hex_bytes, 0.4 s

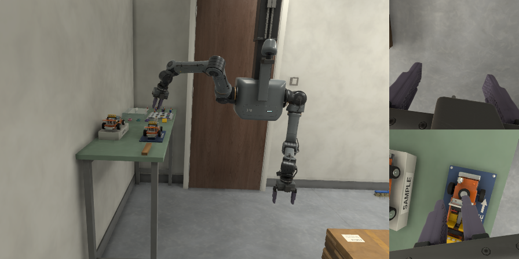R -238 285 1685, -30 92 24, 90 19 40, 25. L 544 742 1343, 0 100 0, -100 0 4, 94. Base. Camera 1325, 1 25 97, 100 -5 0

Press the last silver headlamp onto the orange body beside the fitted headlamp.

C5FA899FF94AAF9528BCD800800800800800800000800800800
